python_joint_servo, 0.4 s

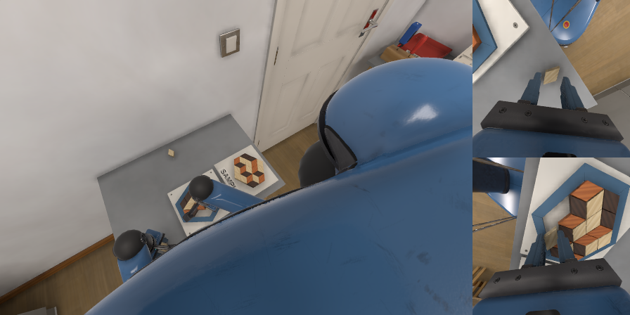R joints -39 -13 123 0 -110 102, 284 -48 55, -1 0 -100, 89 46 0, 26. L joints -9 -28 131 0 -104 49, 261 186 44, 0 0 -100, -64 77 0, 40. Torso joints 702. Base. Camera 82 -36 809, 38 -26 -89, -57 -82 0
right.servo_j([-0.683, -0.229, 2.148, 0.006, -1.922, 1.773])
right.gripper.move(0.026)
left.servo_j([-0.163, -0.480, 2.294, -0.002, -1.812, 0.857])
left.gripper.move(0.040)
torso.move(0.702)
base.move(0.000, 0.000, 0.000)

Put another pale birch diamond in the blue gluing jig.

right.servo_j([-0.678, -0.230, 2.111, 0.005, -1.883, 1.766])
right.gripper.move(0.023)
left.servo_j([-0.158, -0.483, 2.243, -0.001, -1.759, 0.833])
